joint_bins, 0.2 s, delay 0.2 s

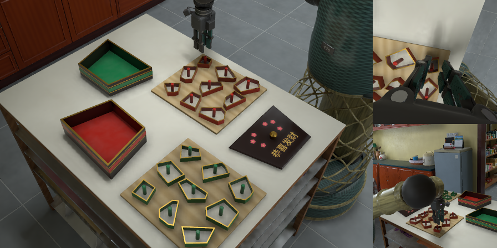R joints 149 63 30 132 -75 -72 134, 529 -335 100, -1 0 -100, -99 -16 1, 28. Torso joints 568. Base. Camera 1271 717 1049, -36 -57 -74, -84 54 0

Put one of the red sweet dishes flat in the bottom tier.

128 128 128 128 128 128 128 63 128 128 128 128
